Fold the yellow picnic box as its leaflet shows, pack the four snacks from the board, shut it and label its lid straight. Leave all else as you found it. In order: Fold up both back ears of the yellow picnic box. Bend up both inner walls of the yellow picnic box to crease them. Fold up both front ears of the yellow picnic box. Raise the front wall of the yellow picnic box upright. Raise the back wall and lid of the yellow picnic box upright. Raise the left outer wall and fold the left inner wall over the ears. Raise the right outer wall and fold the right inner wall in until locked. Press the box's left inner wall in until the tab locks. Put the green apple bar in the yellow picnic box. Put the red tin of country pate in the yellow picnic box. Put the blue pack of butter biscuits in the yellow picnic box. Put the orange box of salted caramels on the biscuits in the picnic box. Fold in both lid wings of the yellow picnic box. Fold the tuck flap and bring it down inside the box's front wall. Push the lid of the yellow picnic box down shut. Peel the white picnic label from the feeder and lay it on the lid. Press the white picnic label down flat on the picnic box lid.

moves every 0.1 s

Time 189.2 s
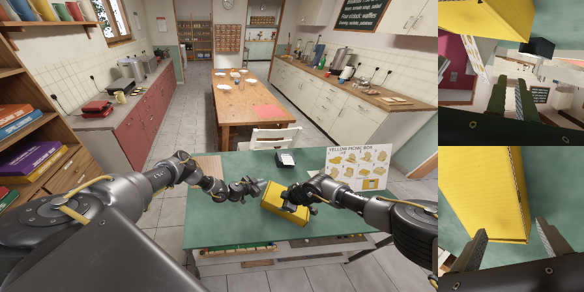C540 R584675351498593537452531418070e605578277 L567668378582531548449500586014e466604346 E532540

R501487499
L500499500
hold
hold
hold
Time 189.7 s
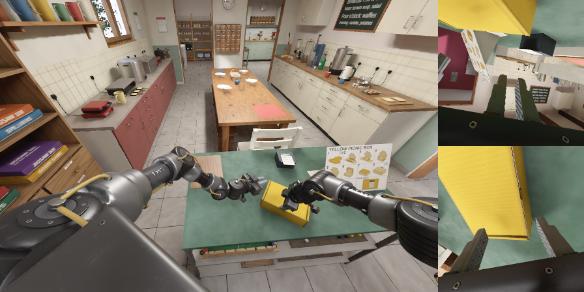C540 R584674351497593537452531418070e606575277 L566667378582531548450500586014e464601347 E532540

hold
R499499499 L500499499
hold
hold
hold
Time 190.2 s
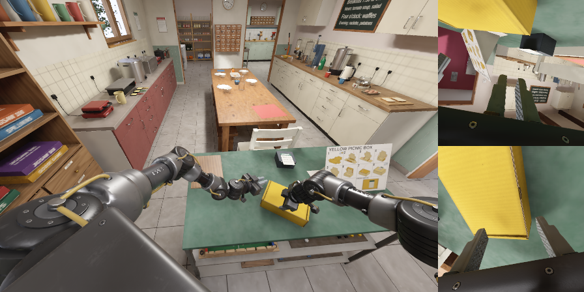C540 R584673351498593537452531418070e606575277 L566666378582531548450500586014e464601348 E532540

hold
hold
B501500494
B503500484
B506500471
R502501499 L502500499 B508500460
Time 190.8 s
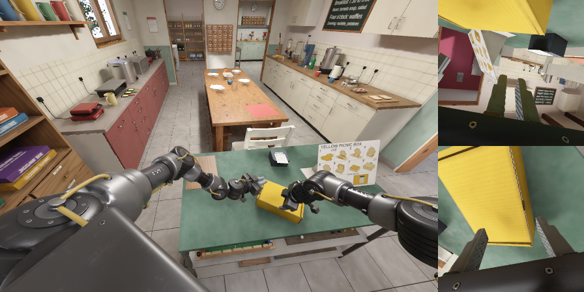C540 R584673351498593537452531418070e606575279 L567666378582531548450500586014e462601347 E532540

L503501499 B510500450
L503500499 B511499442
R501500499 B513499433
L501499499 B514499428
R501500499 B515499425
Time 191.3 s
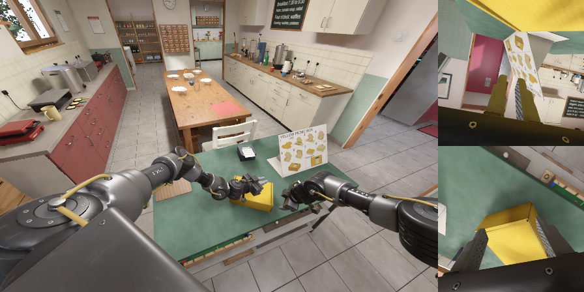C540 R584673351498593537452531418070e605575279 L567666378582531548450500586014e460601346 E532540

B515499422
L501500499500501500500 B515499421
R500499499 L500500499 B515499422
L500500499500500500500 B515499425
B514499431
